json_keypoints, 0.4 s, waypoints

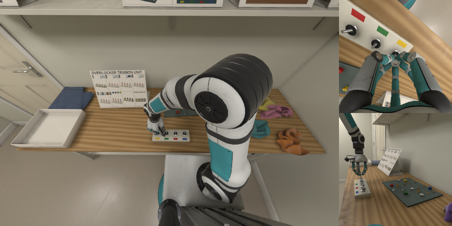R 345 291 86, 0 0 -100, 33 94 0, 19, tips 0 -18 147, 17 -6 147, 10 14 147, -10 14 146, -17 -5 146. Camera 13 192 782, 57 2 -82, 5 -100 0
{"arm": {"points": [344.6, 290.6, 205.6, 338.3, 272.3, 85.6, 351.3, 309.1, 85.6], "thumb": [0.0, -17.6, 146.5], "index": [16.9, -5.7, 146.8], "middle": [10.3, 14.2, 146.8], "ring": [-10.4, 13.9, 146.5], "little": [-16.8, -5.3, 146.4]}}

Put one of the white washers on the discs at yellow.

{"arm": {"points": [345.0, 290.5, 198.6, 341.2, 279.3, 78.6, 349.1, 301.9, 78.6], "thumb": [0.0, -15.9, 146.6], "index": [14.7, -5.2, 146.0], "middle": [8.4, 12.2, 146.0], "ring": [-9.1, 11.4, 145.1], "little": [-13.8, -4.4, 146.4]}}
